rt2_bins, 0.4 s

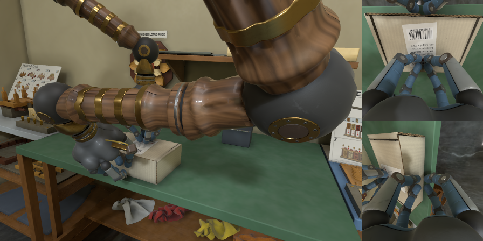R 574 -13 43, 63 -2 -78, -53 72 -45, 20, tips 0 -20 178, 19 0 179, 0 19 179, -19 0 179. L 712 -15 93, 0 0 -100, -68 73 0, 15, tips 0 18 179, 17 1 179, -1 -16 178, -17 0 178. Base. Camera 94 -395 360, 89 36 -27, 39 -92 4

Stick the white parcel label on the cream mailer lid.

0 128 128 128 128 128 128 228 128 128 128 128 128 128 128 128 128 128 128 128 110 128 127 128 128 128 233 128 128 128 127 128 128 129 127 128 128 128 128 128 128 128
